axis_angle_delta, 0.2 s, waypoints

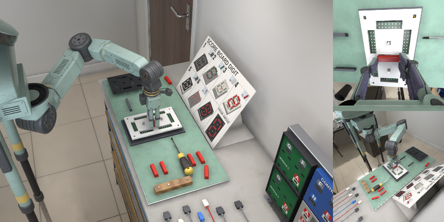R 661 -20 70, 0 7 -100, -2 -100 -7, 53. Base. Camera 333 -1082 1115, 26 69 -67, 94 -34 0

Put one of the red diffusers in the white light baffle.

position: 0.0 -0.2 -0.3; rotation: -0.99 -0.10 0.09 1.3; gripper: 4.7
